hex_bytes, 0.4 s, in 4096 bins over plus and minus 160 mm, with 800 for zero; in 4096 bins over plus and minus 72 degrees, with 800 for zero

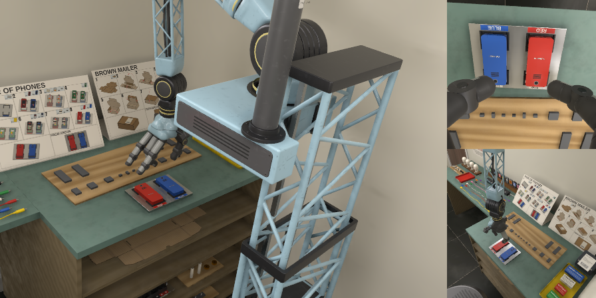R -93 858 1415, 0 100 0, -72 0 -69, 59, tips 0 -42 167, 30 122 159, 0 40 169, -30 125 157. Camera 1022, 7 49 87, 99 -13 0

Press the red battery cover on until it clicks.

8327B58038008008009A88007F080D800800800800800800800800800
